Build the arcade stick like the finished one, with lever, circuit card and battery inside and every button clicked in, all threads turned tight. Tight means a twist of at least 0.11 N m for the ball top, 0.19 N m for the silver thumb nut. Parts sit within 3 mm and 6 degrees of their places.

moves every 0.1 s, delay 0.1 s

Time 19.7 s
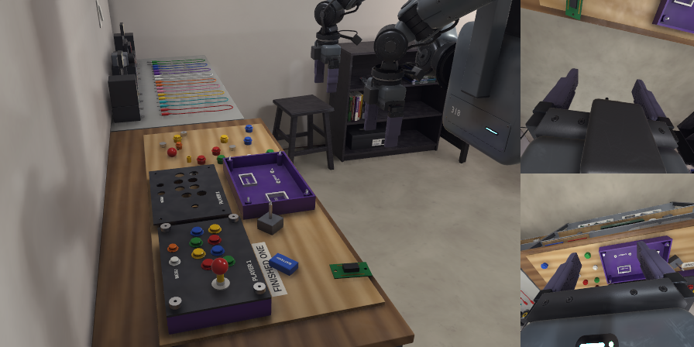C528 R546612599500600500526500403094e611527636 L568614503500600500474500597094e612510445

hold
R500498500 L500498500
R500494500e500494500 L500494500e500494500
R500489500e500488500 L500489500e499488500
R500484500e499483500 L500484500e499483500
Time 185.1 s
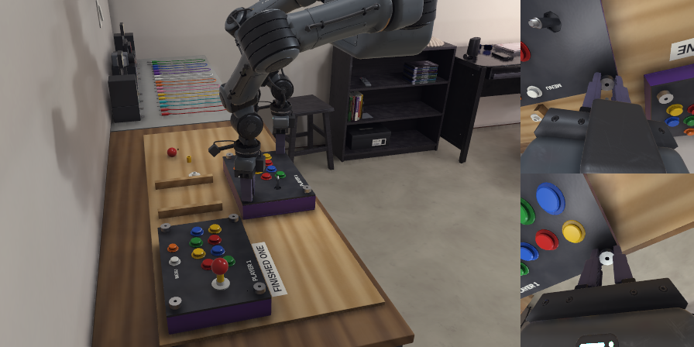C528 R513668600500600500525500597022e481579665 L489667524500600500463500407022e502550469

R500501501500558500500e503503501 L500500500499548500500e500500500
R500501501500558500500e498497499 L500500500500548501500e501502499
R500501501500558499500 L500500500500549500500e501502499
R500501501500558499500 L500501500499549500500e500500499
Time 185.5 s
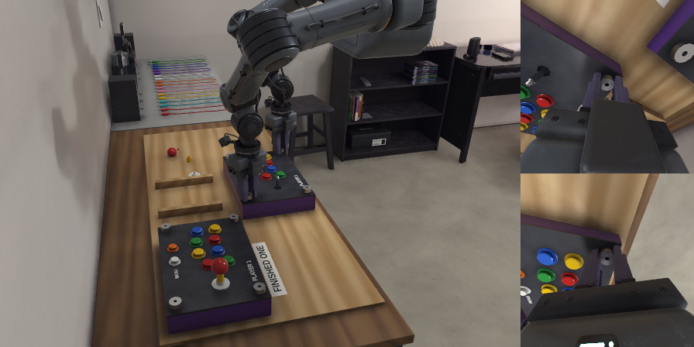C528 R513668600500600500595500531022e482579666 L489667524500600500406500465022e502551468

R500501501500558500500e498499499 L500501500500549500500e500500499
R501501501500558500500 L500501500500548500500e500500500
R501501501500558499500 L500501500500548501500
R501501501500558499500e505504502 L500501500500549501500
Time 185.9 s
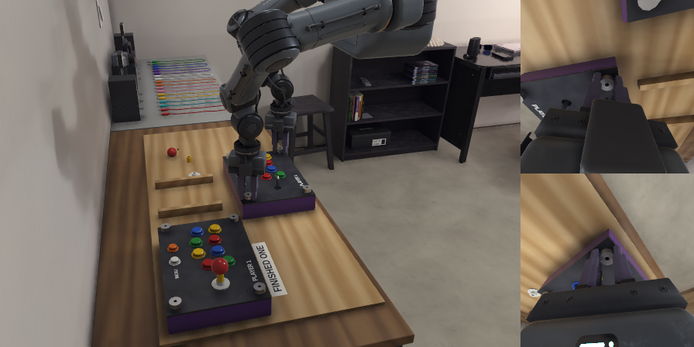C528 R512668600500600500590500456022e483580666 L489667524500600500404500529022e502549469

R501501501500553499510 L500501500500545500510
R501501501500533499500 L500501500500528500500
R501501501500512500500
hold
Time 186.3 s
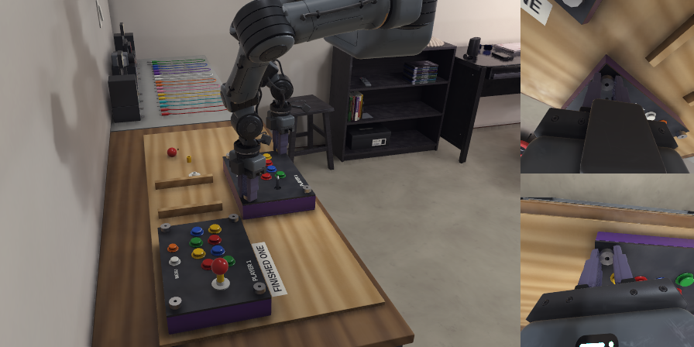C528 R512668600500600500546500411022e484581667 L489668524500600500432500573032e500546472

L500500500500500501500
L500499500
R500499499500496500500 L500499500500496500500
R500499499500479500500 L500500501500477499500
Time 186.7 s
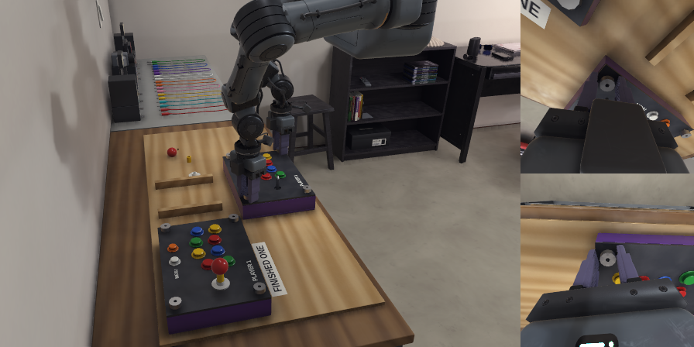C528 R513668601500600500547500412032e484581667 L489667524499600500432499573032e500546471

R500500500500462500500 L500500500500456500500
R500500500500454500500 L501500500500446500500
R500500500500453500500e492493495 L500500500500445500500
R500500500500453500500 L500501499500445500500
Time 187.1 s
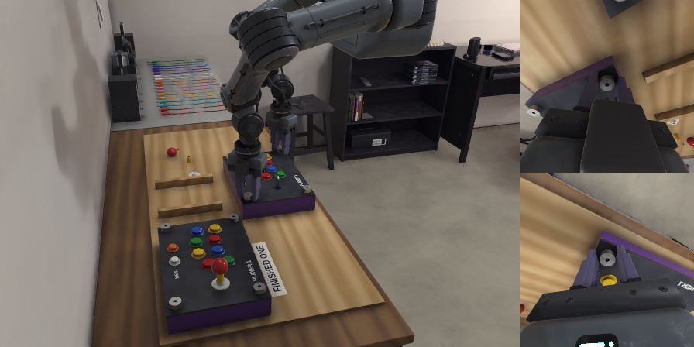C528 R513668600500600500587500451032e482579665 L489667524500600500401500516032e503553467

R499499500500453500500 L500500499500445500500
R500500500500453500500 L501500500500444500500e507512494
R500500500500453500500 L500500501500445500500
R500500500500453500500 L500500500500445500500
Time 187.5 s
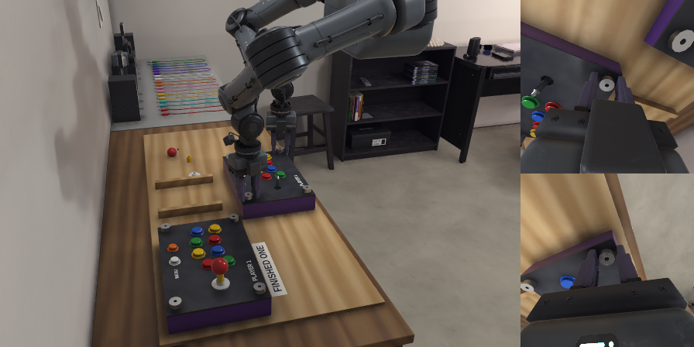C528 R513668600500600500598500521032e480577664 L489667524500600500423500437032e507559464

R500500500500452500500 L500501499500445500500
R500499500500453500500e492493493 L500501500500445500500
R500499500500453500500 L500500500500445500500
R500500500500453500500 L500500500500445500500
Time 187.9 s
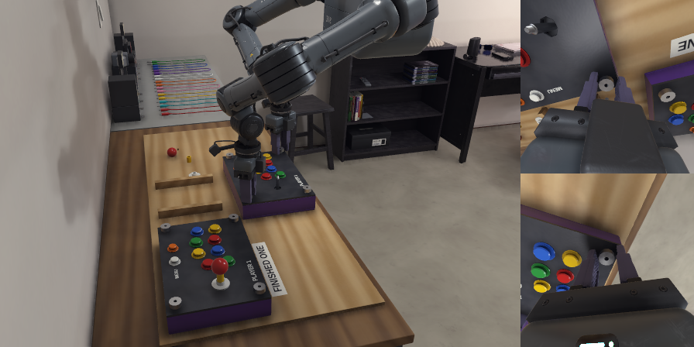C528 R513668600500600500559500580032e477574662 L489668524500600500496500400032e511566462

R500500500500453500500 L500500500500445500500
R500500500500453500500e494493493 L500500501500445500500e506510499
R500500499500453500500 L500500500500445500500
R500500500500453500500 L499500500500445500500e504506499
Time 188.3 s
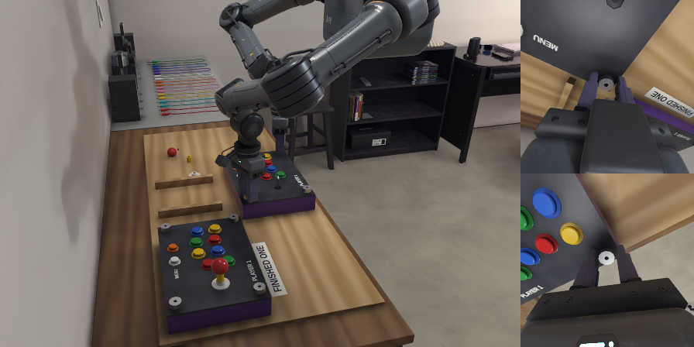C528 R513668600500600500482500598032e474572659 L489667524500600500579500439032e514571461

R500500501500452500500 L501500500500445500500e501501499
R500499500500452500500 L500500501500445500500e501502500
R500499500500453500500 L500500500500445500500e499499500
R500500500500453500500 L500500500500444500500
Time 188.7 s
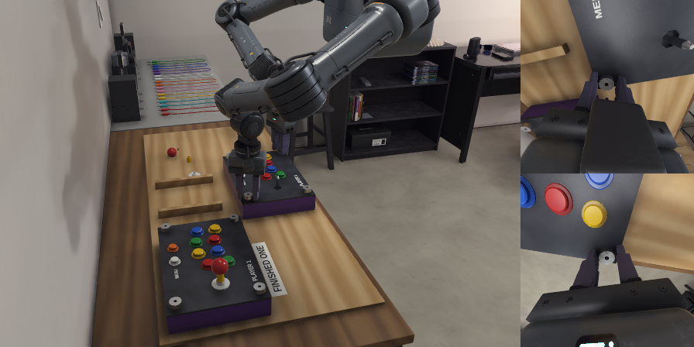C528 R513667600500600500427500568032e472569656 L489668524500600500600500508032e514572461

R500500500500453500500e494491494 L499500501500445500500e499500500
R501500500500453500500 L501501500500445500500e500499500
R499499499500453500500e498496499 L499499500500445500500e500499499
R500500500500453499500e501501504 L501500500501445500500e501500499
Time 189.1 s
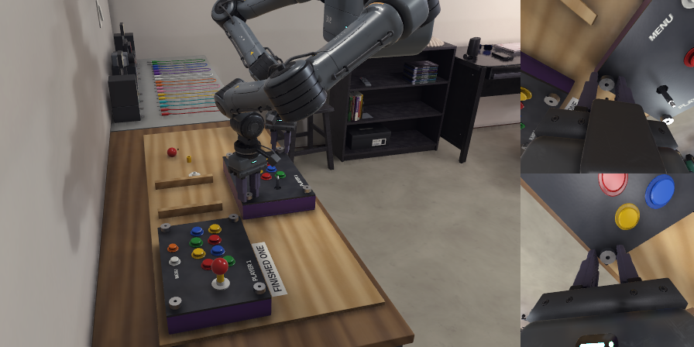C528 R513667600499600500400499503032e470566654 L489668524500600500560500580032e515572461

R500500501500456499483 L500500500500449500483
R500500500500473500500 L500500499500468500500
R500499500500491500500 L500500500500489500500
hold
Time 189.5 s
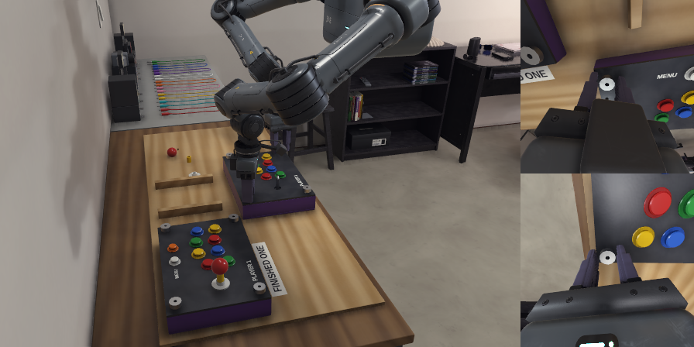C528 R513667600500600500411500454024e469566654 L489667524500600500504500600023e516574461

R501500500500500500500
hold
R501500500500500500492 L500501500500500500492
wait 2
R501500500500520500500 L500501500500523500500
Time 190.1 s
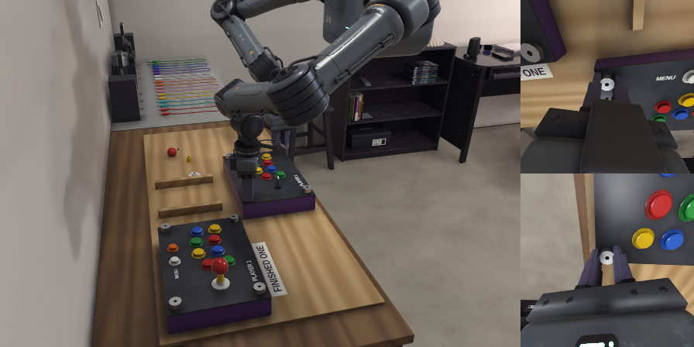C528 R512667600500600500412500453022e469566653 L489667524500600500504500600022e516574461

R501500500500540500500 L500501500500547500500e493488500
R501500500500547500500 L500501500500555500500
R501500500500548500500 L500501500500556500500
R501500500500548500500 L500501500500556500500e491486503
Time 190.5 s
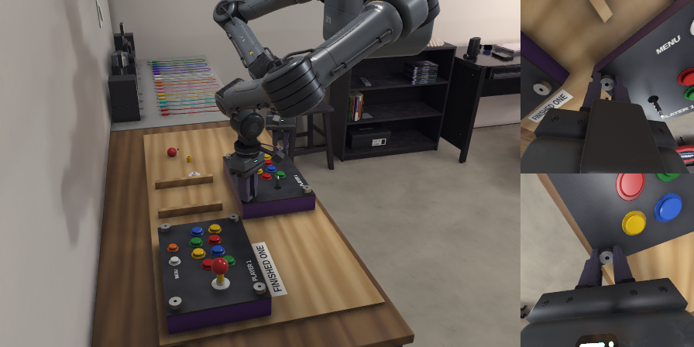C528 R513667600500600500401500517022e472569657 L489667524500600501572500569022e513569461

R501500500500549500500 L500501500499556500500
R501500500500548500500 L500501500499555500500
R501500500500548500500e505505505 L500501500500555500500
R501500500500548500500 L500501500500556500500
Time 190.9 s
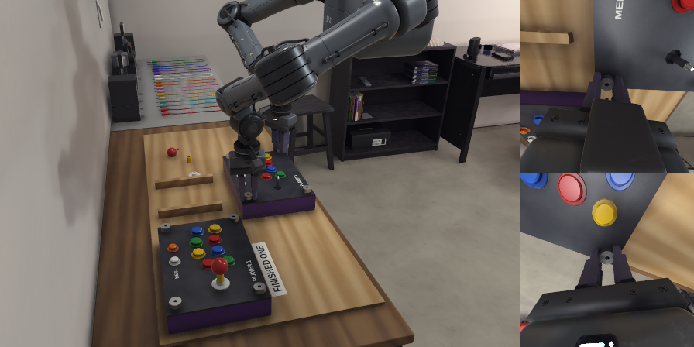C528 R513667600500600500438500578022e475572660 L489667524501600500600499491022e509563463

R501500500500548500500 L500501500500556500500e490483506
R500500500500548500500 L500501500500555501500
R500500500500549500500 L500501500500555501500
R500500500500548500500e504504503 L500501500500555500500
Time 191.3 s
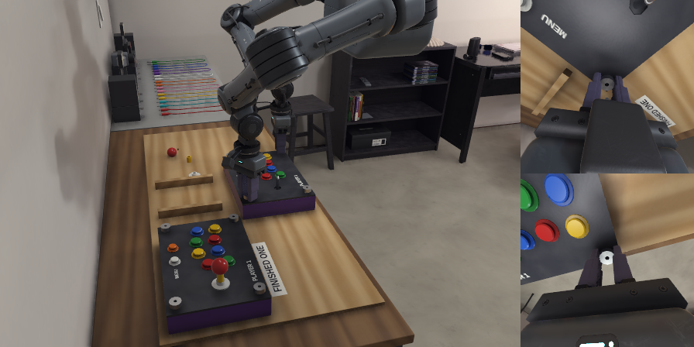C528 R513667600500600500506500600022e477575662 L489667524501600500559500420022e505556465

R500500500500547500500 L501501500500555500500
R501500500500548500500 L501501500500555501500
R501500501500548500500 L501501500500556501500e496493505
R501500501500547500500 L500501500499556500500e498497502
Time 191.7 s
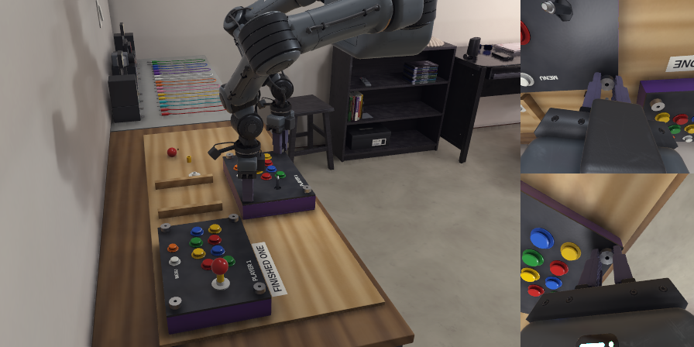C528 R513668600500600500571500571022e480577664 L489668524500600500479500402022e502551468

R501500501500547500500 L500501500499555500500e499500502
R501500501500547500500 L500501499500555500500e500500500
R501500501500547500500 L500501499500555500500e499498501
R501500501500547500500e499499499 L500501499500555501500e501501500
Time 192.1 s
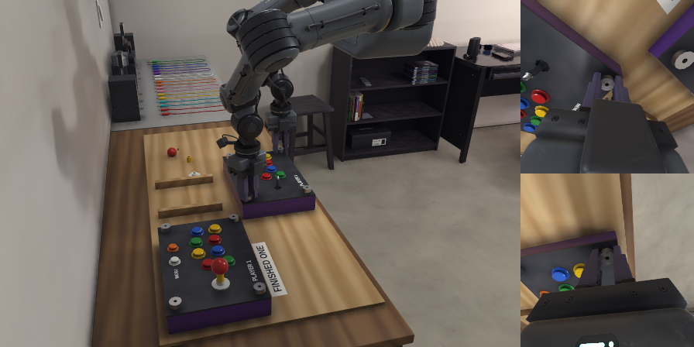C528 R513668600500600500600500506022e482580665 L489668524500600500413500451022e502550469

R501500501500548500500e496496497 L500501500500556501500e503504498
R501500501500548500500 L500501500499556500500e500501500
R501500501500547500500 L500501500499555500500e500501500
R501501501500547500500 L500501500500555500500
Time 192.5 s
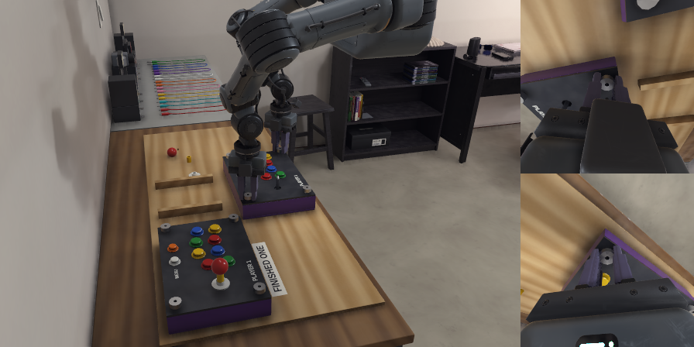C528 R512668600500600500579500438022e482579665 L489668524500600500405500533022e502551468

R501501501500544500510 L500501500500551500510
R501501500500527499500 L500501500500532501500
R501500500500509499500
L500501500500502500500
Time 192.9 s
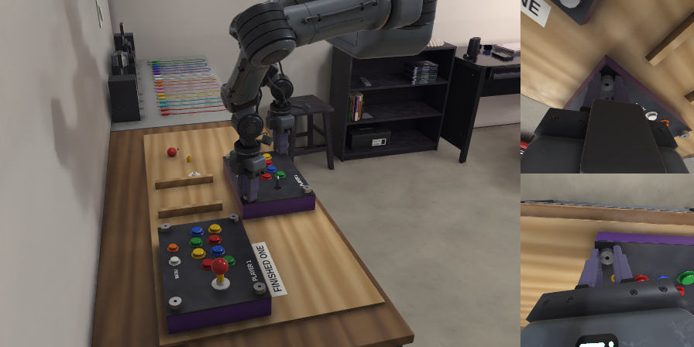C528 R513668600500600500546500411032e483581666 L489668524500600500432500574032e501548470

R500500500 L500500500500500500500
hold
R500500500500497500500 L500500500500496500500
R500500500500480500500 L500500500500476500500
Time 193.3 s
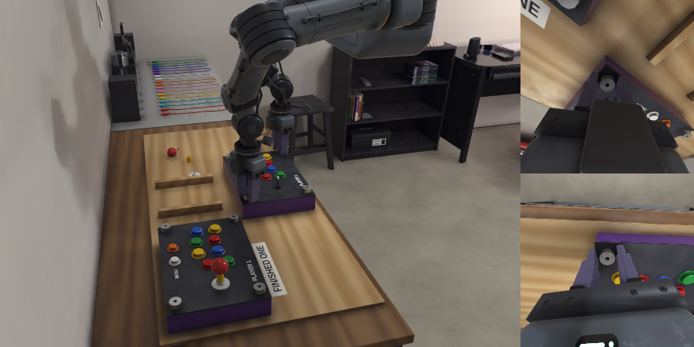C528 R513668600500600500548500412032e484581666 L489668524500600500431500572032e501548470

R500500500500462500500e494494497 L500500500500455500500
R500500500500454500500 L500500500500447500500
R500500500500453500500 L500500500500445500500
R500500500500453500500 L500500500500445500500
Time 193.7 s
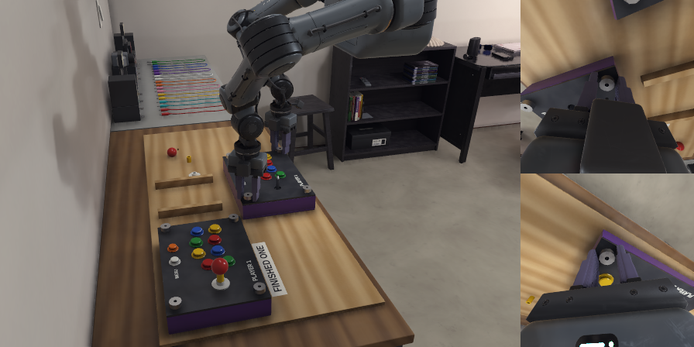C528 R513668600500600500591500459032e481579665 L489668524500600500400500505032e504554466

R500500500500453500500e494495497 L500500500500445500500
R500500500499453500500 L500500500500445500500
R500500500500452500500e494494496 L500500500500445500500
R500500500500452500500 L500501500500445500500
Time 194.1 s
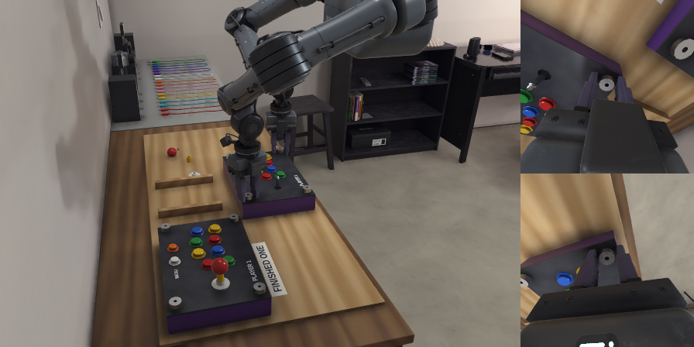C528 R513668601500600500595500530032e479576663 L489668524500600500430500429032e508561463

R500500499500453500500 L500500500500445500500
R500501501500453500500e493494495 L500500500500445500500
R500500500500453500500 L500500500500445500500
R500499500500453500500 L500500500500445500500
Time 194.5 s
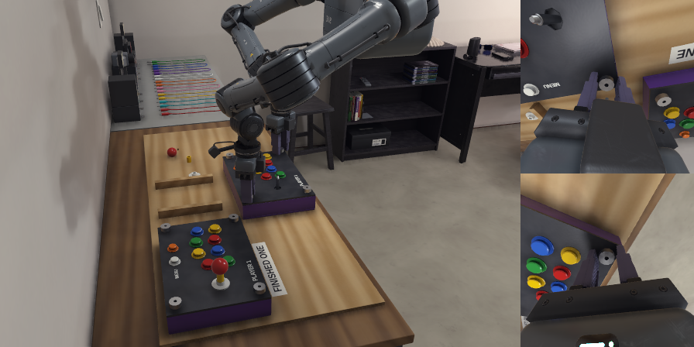C528 R513668600500600500552500586032e476574661 L489668524500600500507500400032e512568462

R501500500500453500500 L501500500500445500500e507510498
R500500500500453500500 L500501500500445500500
R499500500500453500500e493492494 L499500500500445500500e503505500
R499500500500453500500 L500500500500445500500e500501500
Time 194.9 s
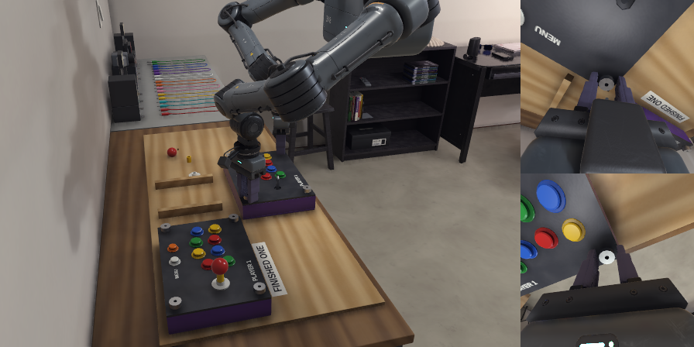C528 R513668600500600500482500598032e474571659 L489668524501600500579500439032e515572461

R500500500500453500500 L500500501500445500500e498498501
R501500500500452500500 L500500501500444500500e500499500
R500500500500452500500 L500500500500444500500e501502501
R499500500500453500500 L500500500500445500500e500500500
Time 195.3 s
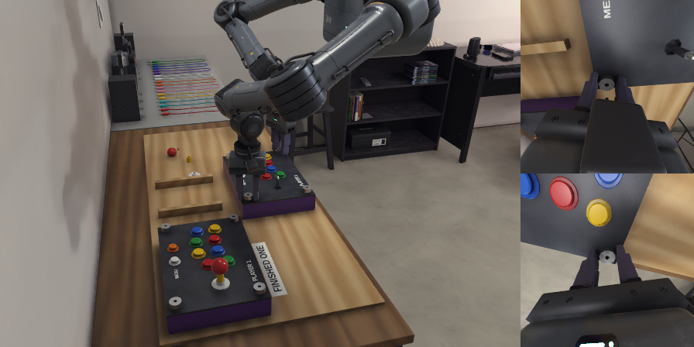C528 R513668600499600500421499562032e471568655 L489668524500600500598500519032e515572461

R501500500500453499500 L500500500500445500500
R500500500500453499500e498497499 L500500500500445500500e500499500
R500500500500453500500e501501502 L501501500500445500500
R500500500500453500500 L499499500500445500500e499498499
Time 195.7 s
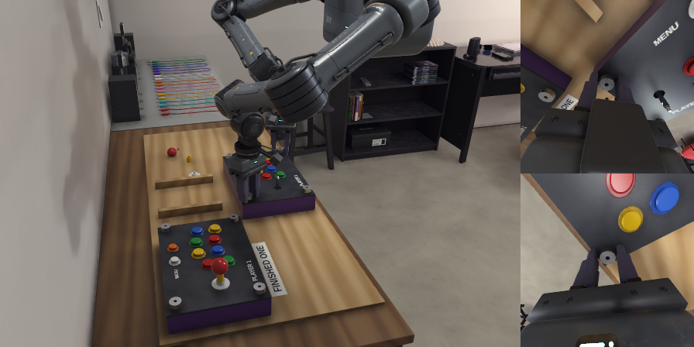C528 R513668600500600500400500494032e470567654 L489668524500600500551500586032e515573461

R500500500500456500483e498498499 L501500500501449500483e499498499
R499500499500473500500 L499499500500468500500
R501500500500491500500 L500500500500489500500
hold
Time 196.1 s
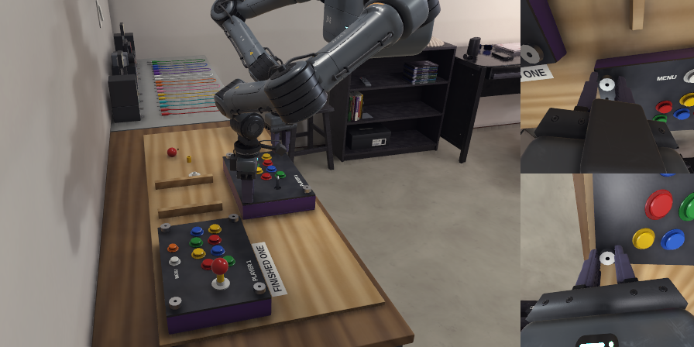C528 R513668600500600500411500454023e469566653 L489668524500600500504500600032e515572461

hold
hold
R501500501500500500492
L501501500500500500492
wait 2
R501500501500520500500 L501501500500523500500
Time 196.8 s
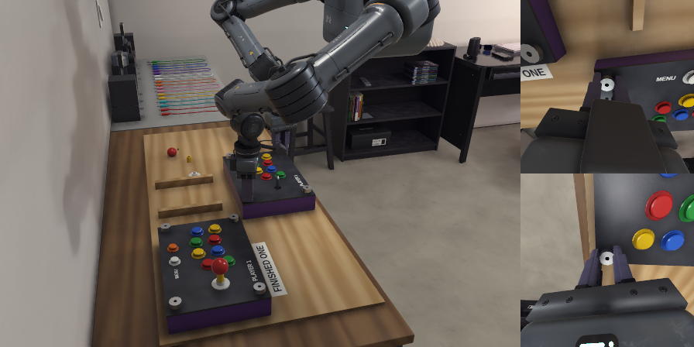C528 R513668600500600500412500453022e469566653 L489668524500600500504500600022e515572461

R501500501500540500500 L501501500500547500500
R501500501500548500500 L501501500500555500500e491486502
R501500501500548500500 L501501500499555500500
R501500501500548500500 L501501500499555500500
